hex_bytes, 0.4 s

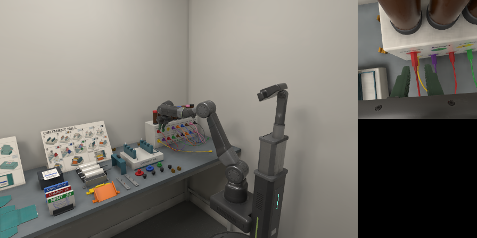R -145 552 1701, -26 90 36, 82 0 58, 24. Base. Camera 732, 0 27 96, 100 1 0

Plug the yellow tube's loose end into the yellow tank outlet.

6589956CC67880BB1DC8C800800800
